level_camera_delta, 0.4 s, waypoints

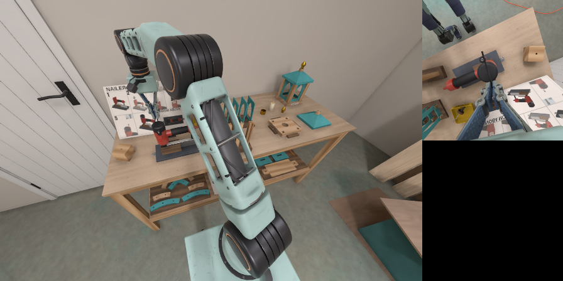R -257 386 536, 0 100 1, -99 0 -15, 3. Base. Camera 618, 0 72 69, 100 0 0

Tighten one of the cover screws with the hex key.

R502501502499391500498 B500500500
